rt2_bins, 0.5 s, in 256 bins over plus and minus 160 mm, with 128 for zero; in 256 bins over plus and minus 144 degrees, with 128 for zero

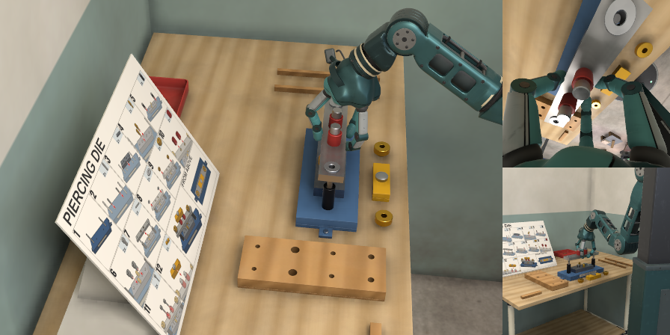R 512 155 912, 4 7 -100, -86 -50 -7, 42, tips 0 -43 152, 19 11 150, -20 12 149. Base. Camera -71 1180 1849, 46 -60 -66, -79 -62 0

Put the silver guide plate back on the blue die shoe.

0 127 128 125 128 128 128 210 128 128 128 128 128 128 128 128 128 128 128 128
